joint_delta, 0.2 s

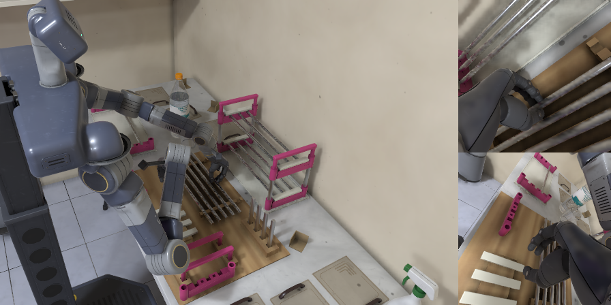R joints 45 32 -85 117 51 -81 -22, 318 9 911, 0 1 -100, 16 99 1, 27, tips 15 26 124, 24 68 125, 6 68 125, -10 40 66, -21 39 59. L joints 21 57 -89 61 44 -60 49, 563 91 766, -28 0 -96, -96 0 28, 9, tips 15 -35 124, 24 -59 126, 7 -59 126, -10 -40 61, -21 -40 55. Torso joints 608. Base. Camera -73 -994 1868, 43 67 -61, 86 -50 6

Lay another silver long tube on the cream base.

R444502530470443511573501t500501500i500500500m500500500r500500500l499500500 L509510506523504479500491t501491497i499505499m500505498r500499497l500500499 B500500500
